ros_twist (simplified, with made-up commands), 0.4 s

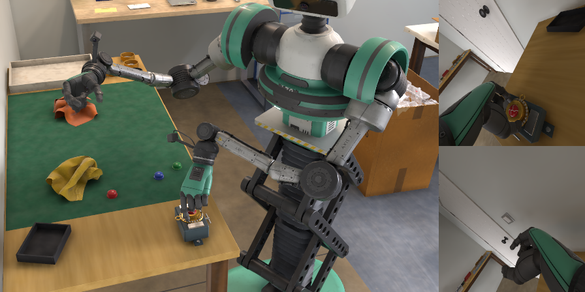R 532 -307 380, 28 96 -10, 96 -27 6, 24, tips 15 20 124, 15 74 125, 6 44 75, -10 40 66, -21 39 59. L 383 -98 62, -2 -1 -100, -92 -40 2, 27, tips 14 -19 125, 15 -76 125, 6 -45 62, -10 -43 56, -22 -42 51. Base. Camera 1186 705 983, -64 -56 -53, -67 74 2

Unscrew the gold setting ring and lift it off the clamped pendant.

right_twist: {linear: {x: 0.000, y: 0.000, z: 0.000}, angular: {x: 0.00, y: 0.00, z: 0.00}}
right_gripper: {position: 0.023}
right_thumb: {thumb_x: 0.000, thumb_y: 0.000, thumb_z: 0.000}
right_index: {index_x: 0.000, index_y: 0.000, index_z: 0.000}
right_middle: {middle_x: 0.000, middle_y: 0.000, middle_z: 0.000}
right_ring: {ring_x: 0.000, ring_y: 0.000, ring_z: 0.000}
right_little: {little_x: 0.000, little_y: 0.000, little_z: 0.000}
left_twist: {linear: {x: 0.001, y: 0.001, z: 0.005}, angular: {x: -0.01, y: 0.00, z: -0.01}}
left_gripper: {position: 0.011}
left_thumb: {thumb_x: -0.002, thumb_y: 0.019, thumb_z: 0.004}
left_index: {index_x: -0.002, index_y: -0.020, index_z: 0.004}
left_middle: {middle_x: 0.000, middle_y: 0.000, middle_z: 0.000}
left_ring: {ring_x: 0.000, ring_y: 0.000, ring_z: 0.000}
left_little: {little_x: 0.000, little_y: 0.000, little_z: 0.000}
cmd_vel: {linear: {x: 0.000, y: 0.000}, angular: {z: 0.000}}
